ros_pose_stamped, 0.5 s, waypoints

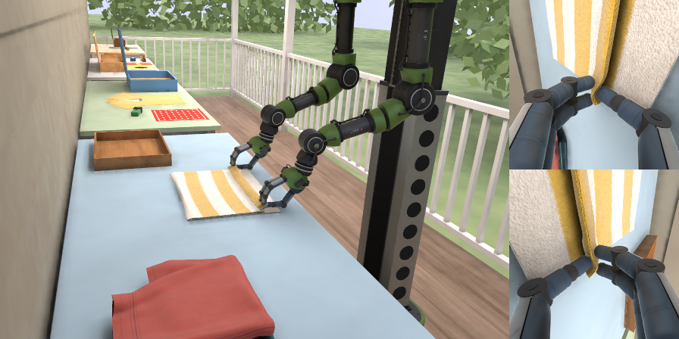R 497 -175 37, 82 -1 -57, 57 0 82, 3, tips 0 -12 143, 12 9 145, -12 8 145. L 497 184 36, 82 0 -58, -58 0 -82, 2, tips 0 12 143, 12 -8 145, -12 -7 145. Base. Camera 937 1381 598, -30 -89 -34, -95 30 4
right_pose: {position: {x: 0.4970, y: -0.1752, z: 0.0371}, orientation: {x: 0.629, y: 0.625, z: 0.324, w: 0.329}}
right_gripper: {position: 0.0033}
right_thumb: {thumb_x: 0.0000, thumb_y: -0.0119, thumb_z: 0.1429}
right_index: {index_x: 0.0115, index_y: 0.0087, index_z: 0.1453}
right_middle: {middle_x: -0.0115, middle_y: 0.0082, middle_z: 0.1449}
left_pose: {position: {x: 0.4970, y: 0.1843, z: 0.0359}, orientation: {x: -0.626, y: 0.629, z: -0.326, w: 0.326}}
left_gripper: {position: 0.0024}
left_thumb: {thumb_x: 0.0000, thumb_y: 0.0122, thumb_z: 0.1427}
left_index: {index_x: 0.0115, index_y: -0.0079, index_z: 0.1452}
left_middle: {middle_x: -0.0115, middle_y: -0.0067, middle_z: 0.1449}
base: {forward: 0.0000, left: 0.0000, turn_left: 0.000}

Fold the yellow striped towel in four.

right_pose: {position: {x: 0.4925, y: -0.1753, z: 0.0446}, orientation: {x: 0.629, y: 0.625, z: 0.324, w: 0.330}}
right_gripper: {position: 0.0548}
right_thumb: {thumb_x: 0.0000, thumb_y: -0.0380, thumb_z: 0.1458}
right_index: {index_x: 0.0115, index_y: 0.0345, index_z: 0.1463}
right_middle: {middle_x: -0.0115, middle_y: 0.0346, middle_z: 0.1466}
left_pose: {position: {x: 0.4937, y: 0.1843, z: 0.0449}, orientation: {x: -0.626, y: 0.627, z: -0.331, w: 0.326}}
left_gripper: {position: 0.0562}
left_thumb: {thumb_x: 0.0000, thumb_y: 0.0380, thumb_z: 0.1451}
left_index: {index_x: 0.0115, index_y: -0.0348, index_z: 0.1467}
left_middle: {middle_x: -0.0115, middle_y: -0.0344, middle_z: 0.1465}
base: {forward: 0.0001, left: 0.0000, turn_left: 0.000}
